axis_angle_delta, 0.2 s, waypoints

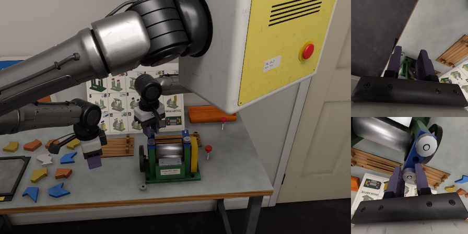R 319 96 178, 0 0 -100, -2 100 0, 23. L 286 325 189, 0 0 -100, 97 -23 0, 31. Base. Camera -422 521 830, 66 -48 -57, -59 -81 -1

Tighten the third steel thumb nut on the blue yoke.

right position: 0.0 0.0 0.0; rotation: 0.00 0.00 -1.00 25.5; gripper: 0.0
left position: 0.0 0.0 0.0; rotation: 0.33 -0.89 0.31 0.1
base: 0.0 0.0 0.0
